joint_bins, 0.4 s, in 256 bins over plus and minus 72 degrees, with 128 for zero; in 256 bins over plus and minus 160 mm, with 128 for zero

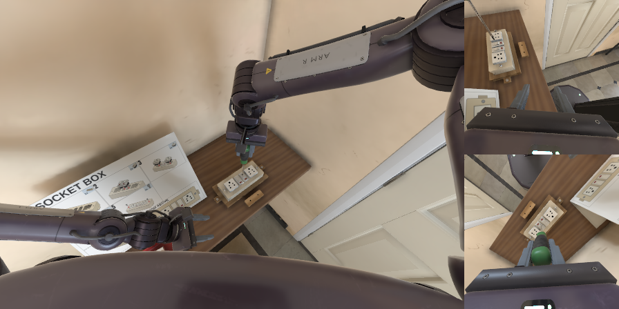R joints 110 4 -129 88 -52 21 -1, 489 -8 232, 0 0 -100, 7 100 0, 29. L joints 58 68 -124 126 2 -16 -142, 275 96 112, 25 -62 -74, -94 -34 -4, 49. Torso joints 922. Base. Head 4 57. Camera 126 8 770, 55 4 -84, 7 -100 0

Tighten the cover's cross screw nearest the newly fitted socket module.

125 133 128 125 125 127 48 0 128 128 128 128 128 128 128 115 129 128 128 128 128 128
